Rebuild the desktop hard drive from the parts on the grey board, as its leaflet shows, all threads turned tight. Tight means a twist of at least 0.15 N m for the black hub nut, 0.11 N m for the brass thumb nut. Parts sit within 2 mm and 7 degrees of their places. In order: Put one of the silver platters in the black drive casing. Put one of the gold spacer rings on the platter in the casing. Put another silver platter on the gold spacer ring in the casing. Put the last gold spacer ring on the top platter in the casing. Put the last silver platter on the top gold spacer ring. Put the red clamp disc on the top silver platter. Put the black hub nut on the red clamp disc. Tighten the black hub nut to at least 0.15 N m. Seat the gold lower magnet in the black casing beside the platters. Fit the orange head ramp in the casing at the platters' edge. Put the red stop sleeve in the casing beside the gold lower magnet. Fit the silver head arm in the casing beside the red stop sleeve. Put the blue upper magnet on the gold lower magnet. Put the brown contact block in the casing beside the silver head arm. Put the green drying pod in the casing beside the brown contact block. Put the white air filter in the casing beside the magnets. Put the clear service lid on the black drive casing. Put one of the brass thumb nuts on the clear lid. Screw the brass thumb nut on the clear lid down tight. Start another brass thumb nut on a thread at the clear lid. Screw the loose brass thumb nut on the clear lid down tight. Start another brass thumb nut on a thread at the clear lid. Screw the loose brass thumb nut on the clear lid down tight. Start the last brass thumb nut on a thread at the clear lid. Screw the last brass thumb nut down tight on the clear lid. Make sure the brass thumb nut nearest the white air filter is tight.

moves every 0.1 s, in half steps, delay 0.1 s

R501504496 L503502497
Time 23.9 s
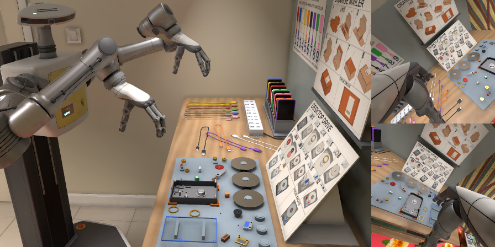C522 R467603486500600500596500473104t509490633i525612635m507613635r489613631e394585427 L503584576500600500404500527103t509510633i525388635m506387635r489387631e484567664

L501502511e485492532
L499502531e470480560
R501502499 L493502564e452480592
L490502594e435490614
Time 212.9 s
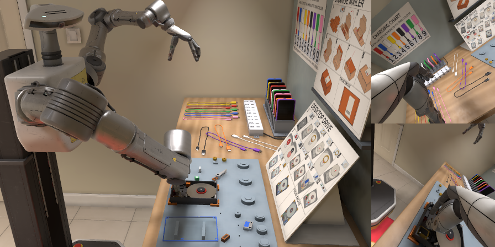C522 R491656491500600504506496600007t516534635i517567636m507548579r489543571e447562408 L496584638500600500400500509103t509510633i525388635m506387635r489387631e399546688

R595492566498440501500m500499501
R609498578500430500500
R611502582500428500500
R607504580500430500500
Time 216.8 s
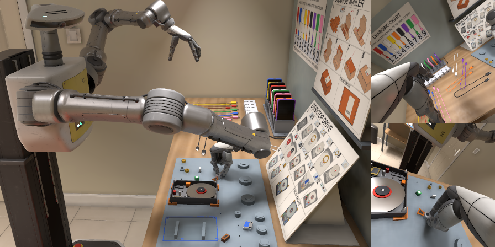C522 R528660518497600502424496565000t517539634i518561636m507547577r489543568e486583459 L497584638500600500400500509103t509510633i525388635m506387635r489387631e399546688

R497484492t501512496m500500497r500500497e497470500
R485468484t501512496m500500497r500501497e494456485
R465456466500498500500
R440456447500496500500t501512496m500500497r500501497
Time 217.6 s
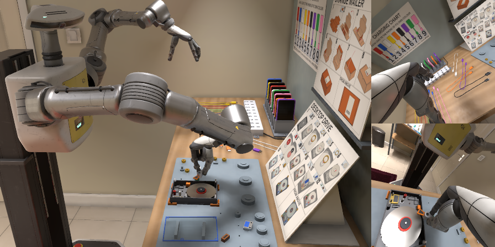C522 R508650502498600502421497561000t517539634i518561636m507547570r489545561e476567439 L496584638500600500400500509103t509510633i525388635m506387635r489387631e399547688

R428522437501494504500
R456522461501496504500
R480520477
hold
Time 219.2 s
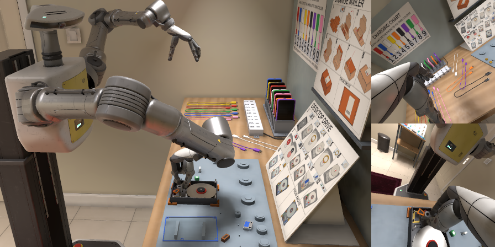C522 R495654491495600500420496560000t517540634i518561636m507548569r489546560e467566426 L496584638500600500400500509103t509510633i525388635m506387635r489387631e399547688

R503510500
R502508499500502500500
R503506498
R502504499
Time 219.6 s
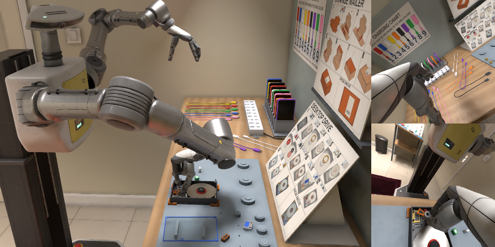C522 R495655491493600497422496562000t517540634i518561636m507548569r489546560e468566427 L497584638500600500400500509103t509510633i525388635m506387635r489387631e399547688

hold
R500502500
R500502497
hold
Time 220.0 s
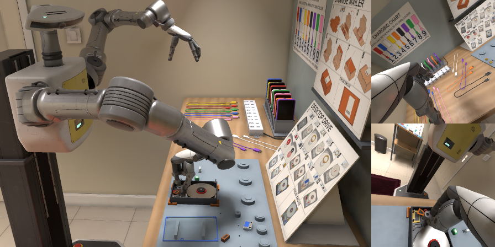C522 R495656491494600498422496562000t517539634i518561636m507548569r489546560e468566427 L497584638500600500400500509103t509510633i525388635m506387635r489387631e399547688

R502504496
hold
R503506498
hold
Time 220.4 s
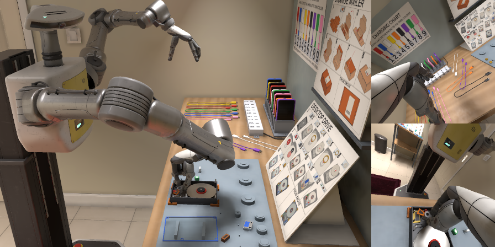C522 R495656491494600498422496562000t517539634i518561636m507548569r489546560e468566427 L496584638500600500400500509103t509510633i525388635m506387635r489387631e399547688

R502508499
R502510499e507490512
R502512499e507492512
Re506498508
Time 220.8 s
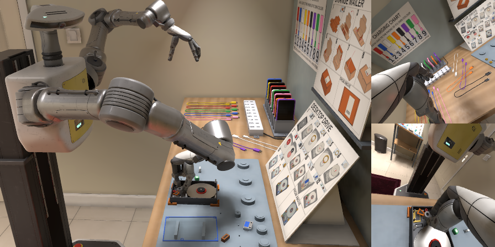C522 R495657491494600498422496562000t517539634i518561636m507548569r489546560e469566428 L497584638500600500400500509103t509510633i525388635m506387635r489387631e399547688

hold
hold
hold
hold
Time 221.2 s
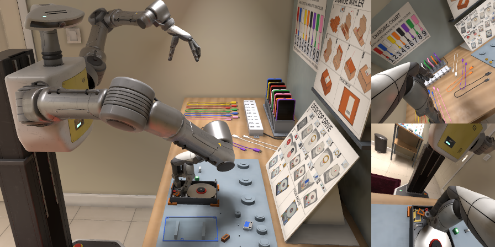C522 R495657491494600498422496562000t517540634i518561636m507548569r489546560e469567428 L497584638500600500400500509103t509510633i525388635m506387635r489387631e399546688

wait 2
Rt502506498i501494498
Rt500499500i500499500
Ri500501500
Rt500499500
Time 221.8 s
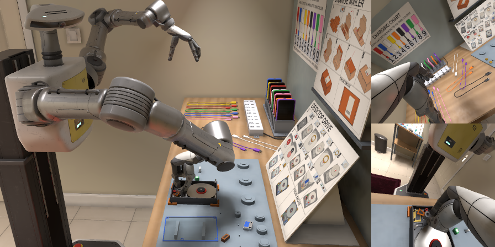C522 R495657491494600498422496562000t517539634i518563636m507548569r489546560e469567428 L496584638500600500400500509103t509510633i525388635m506387635r489387631e399546688

Rt500499500i500500499
Rt500498500i500501499
Rt499494500i499505499m500500501r500500501
Rt499492500i499506499m500499505r500498505
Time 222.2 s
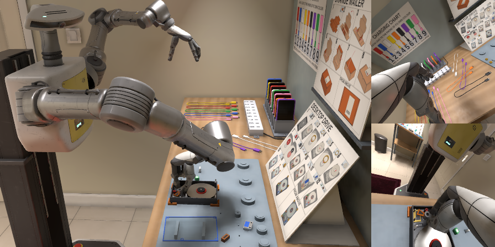C522 R495657491494600498422496562001t517539634i518564636m507548569r489546560e469567428 L497584638500600500400500509103t509510633i525388635m506387635r489387631e399546688

Rt499491501m500499504r500498508
Rt498490501i499501500m500497505r500498508
R505500496t498490502m500498505r500499506
R505494496t498490502
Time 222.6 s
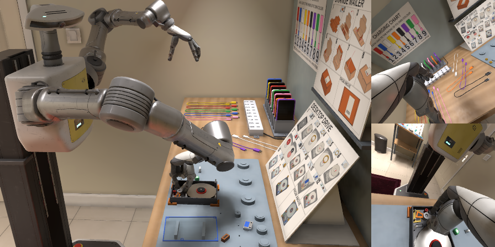C522 R494657491493600498422496562005t516537633i517569635m507547573r489544567e469567428 L496584638500600500400500509103t509510633i525388635m506387635r489387631e399546688

R504484499t498491502r500500502
R505468504t500500501i500499500m500501502
R508462507t501505499
R509466508t501507499m500501502
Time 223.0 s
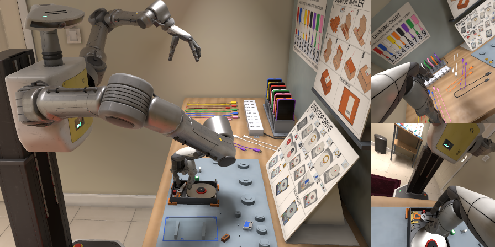C522 R495653491494600498422496562014t514526635i516569635m507545577r489543571e468565428 L497584638500600500400500509103t509510633i525388635m506387635r489387631e399546688

R509480506
R507492502m500501502
hold
hold
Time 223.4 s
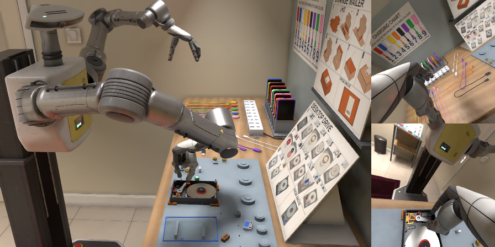C522 R496648493494600498422496562008t516533634i516568635m507546580r489543571e468562428 L497584639500600500400500509103t509510633i525388635m506387635r489387631e399546688

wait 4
Rt500503500i500505501m500500501
Rt503516499i499525501m499500515r500499507
Rt508543489i503558491m496532549r499509536
Rt512561473i508572476m494588548r495553558
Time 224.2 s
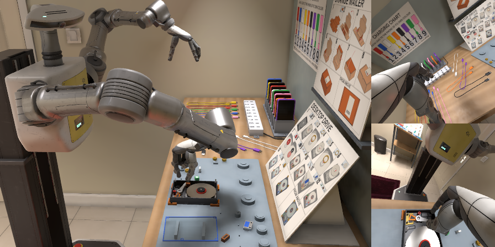C522 R496648493494600498422496562007t516537634i516575636m507546584r489543572e468562428 L497584638500600500400500509103t509510633i525388635m506387635r489387631e399546688

Rt512554469i508557472m496610517r493601536
Rt507530479i509528481m501584485r493600501
Ri506509492r496560479
Rt500501499i503498502m503507494
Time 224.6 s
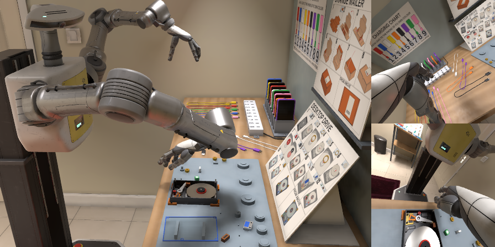C522 R496648493494600498422496562032t528596609i523647613m501642629r484616630e468562428 L497584638500600500400500509103t509510633i525388635m506387635r489387631e399546688

Rt499493503i494476519m500476514r500495503
Rt497479498i490440529m500425516r502453519
Rt495460488i492415522m501396481r506406500
Rt494455481i497426507m503417451r507406460
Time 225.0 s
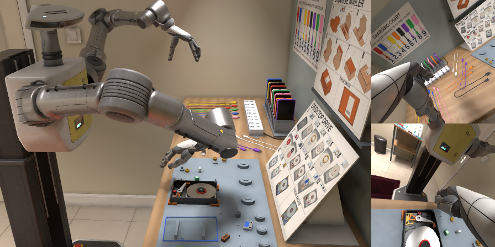C522 R496648493494600498422496562028t529598606i524638621m504645626r482646615e468562428 L497584638500600500400500509103t509510633i525388635m506387635r489387631e399546688

Rt497469480i500460498m502462451r505442443
Ri501484497m501492476r502484459
Rt500498496i500495499m500499492
Rt500499498i500497499r500500496
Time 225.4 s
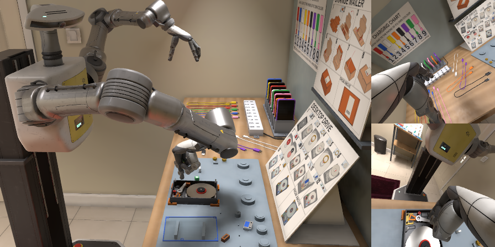C522 R496648493494600498422496562000t523550590i518557636m506548585r489544579e468562428 L497584638500600500400500509103t509510633i525388635m506387635r489387631e399546688

R500502500500490500500
R498502504502472499500
R493508510502444496500i500499500
R486522518505412494500e542494569
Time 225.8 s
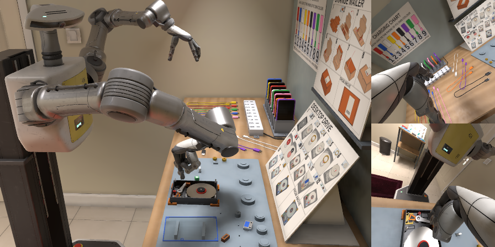C522 R496648493494600498419496559000t523548587i518552635m506547580r489544571e469562430 L496584638500600500400500509103t509510633i525388635m506387635r489387631e399546688

R484534519505408494500
R488540514504430495500
R494532505502458499500
R497518500
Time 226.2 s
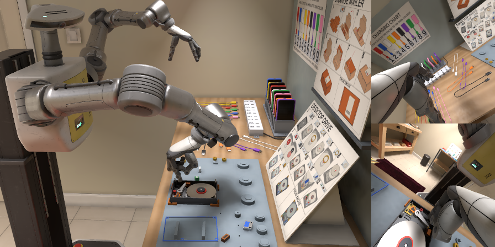C522 R493653497500600499400500503000t523548587i519551634m506547580r489544571e476563441 L497584639500600500400500509103t509510633i525388635m506387635r489387631e399546688

R502506499500496500500
hold
hold
hold
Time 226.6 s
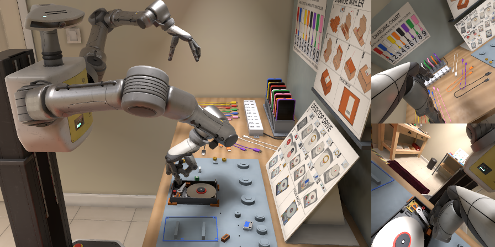C522 R493655497500600500400500495000t523548587i519551634m506547580r489544571e477564442 L497584638500600500400500509103t509510633i525388635m506387635r489387631e399546688

R502508496
R502514496
R503518498
R504518499
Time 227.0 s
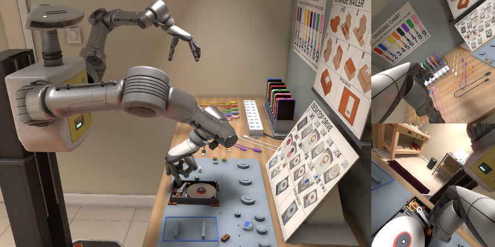C522 R493656497500600500400500495000t523548587i519551634m506547580r489544571e477565442 L496584638500600500400500509103t509510633i525388635m506387635r489387631e399546688

R509512498
R512506496
R515502496
R514502495
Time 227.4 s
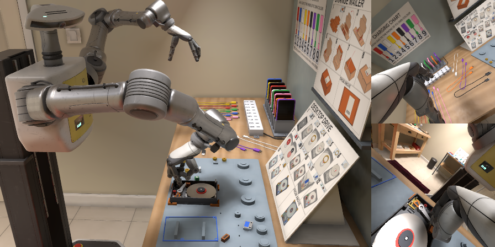C522 R494658497500600500400500495000t523548587i519551634m506547580r489544571e478566443 L497584638500600500400500509103t509510633i525388635m506387635r489387631e399546688

hold
hold
R502498499
R502490499
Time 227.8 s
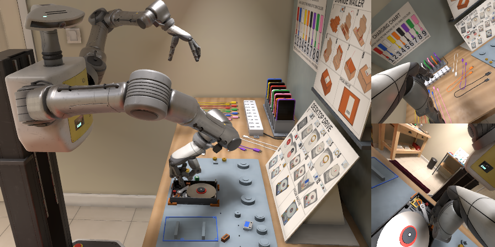C522 R495658497500600500400500495000t523548587i519551634m506547580r489544571e478566443 L497584638500600500400500509103t509510633i525388635m506387635r489387631e399546688

R502478499
R502468499
R502466499
R503470498
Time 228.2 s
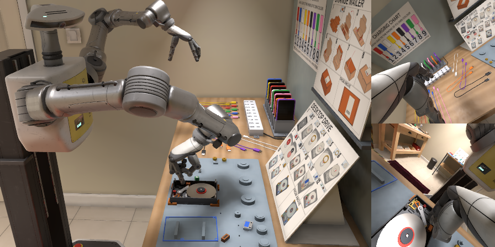C522 R495655497500600500400500495000t523548587i519551634m506547580r489544571e477564443 L497584638500600500400500509103t509510633i525388635m506387635r489387631e399546688

R503482498
hold
hold
hold
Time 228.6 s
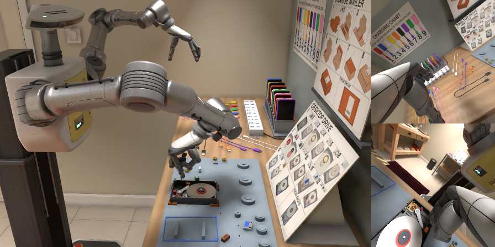C522 R495649497500600500400500495000t523548587i519551634m506547580r489544571e477561442 L497584638500600500400500509103t509510633i525388635m506387635r489387631e399546688

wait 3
Rt500500502i500504501
Rt498499518i498518504
Rt493482541i497535505
Rt488452544i497547502
Rt489448529i499543498
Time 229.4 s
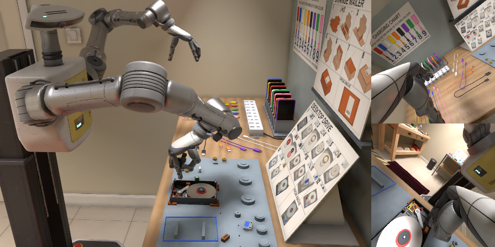C522 R495649497500600500400500495000t522548597i518559637m506547580r489544571e477561442 L497584638500600500400500509103t509510633i525388635m506387635r489387631e399546688

Rt493460508i501530495
Rt497482498i500516496
Rt499493498i500508498
hold
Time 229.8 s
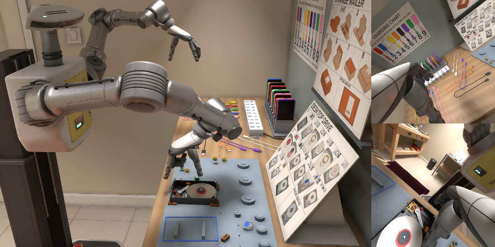C522 R495649497500600500400500495068t509493634i517608636m506547580r489544571e477561442 L497584638500600500400500509103t509510633i525388635m506387635r489387631e399546688

R505502494500498500500t501504500i500496501
R509500488500494500500t501508501i500492501
R520500477500486500500t502511501i500489501
R534500465501476502500t502511500i500489500e508492521
